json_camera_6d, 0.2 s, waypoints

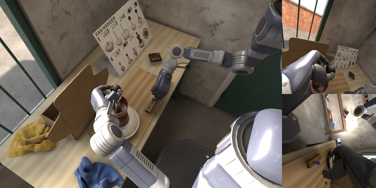R 72 1 949, -52 47 71, 3 84 -53, 27, tips 15 17 124, 15 76 125, 6 43 74, -10 41 66, -21 39 59. L -95 -17 676, 42 -36 83, 87 41 -26, 10, tips 15 -28 124, 15 -64 125, 7 -44 66, -10 -42 59, -22 -41 53. Base. Camera 910, 3 -54 -84
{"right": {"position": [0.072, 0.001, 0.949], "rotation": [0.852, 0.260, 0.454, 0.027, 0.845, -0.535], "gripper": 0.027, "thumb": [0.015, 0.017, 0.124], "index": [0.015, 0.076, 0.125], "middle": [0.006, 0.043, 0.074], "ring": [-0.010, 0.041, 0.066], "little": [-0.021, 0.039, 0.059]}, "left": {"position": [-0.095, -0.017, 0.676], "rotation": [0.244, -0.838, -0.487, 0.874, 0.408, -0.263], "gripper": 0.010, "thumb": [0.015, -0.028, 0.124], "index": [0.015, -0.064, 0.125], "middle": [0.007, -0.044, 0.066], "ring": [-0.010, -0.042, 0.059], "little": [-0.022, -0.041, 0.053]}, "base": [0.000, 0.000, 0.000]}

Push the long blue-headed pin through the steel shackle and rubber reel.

{"right": {"position": [0.070, 0.003, 0.953], "rotation": [0.853, 0.261, 0.453, 0.026, 0.844, -0.535], "gripper": 0.021, "thumb": [0.015, 0.022, 0.124], "index": [0.015, 0.073, 0.125], "middle": [0.006, 0.043, 0.073], "ring": [-0.010, 0.041, 0.066], "little": [-0.022, 0.039, 0.060]}, "left": {"position": [-0.096, -0.013, 0.680], "rotation": [0.246, -0.841, -0.481, 0.874, 0.407, -0.264], "gripper": 0.000, "thumb": [0.015, -0.034, 0.123], "index": [0.016, -0.059, 0.124], "middle": [0.007, -0.044, 0.066], "ring": [-0.010, -0.042, 0.059], "little": [-0.022, -0.041, 0.054]}, "base": [0.000, 0.000, 0.000]}
